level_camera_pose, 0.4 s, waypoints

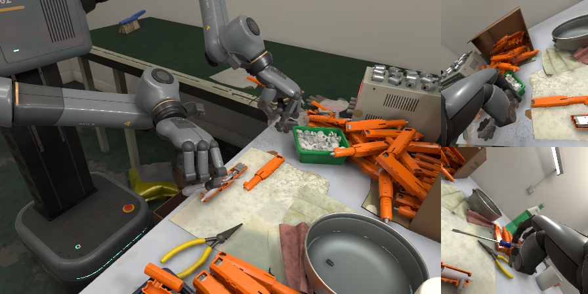R -24 355 375, 12 82 -56, 55 -52 -65, 1, tips 17 33 107, 25 57 109, 6 45 63, -14 43 57. L 148 360 607, 1 99 -16, -96 5 26, 0, tips 24 -44 81, 24 -48 124, 6 -44 75, -13 -40 67. Camera 1192, 1 57 82, 100 -2 0
R494589344512582444555448435001t500500500i500500500m500500500r500500500 L537590402501599484404505526000t500500500i500500500m500500500r500500500

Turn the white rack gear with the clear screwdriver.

R496580349528556423566430473000t502506498i499494497 L538590403502598481402505517000t500500499i500501500r500500499
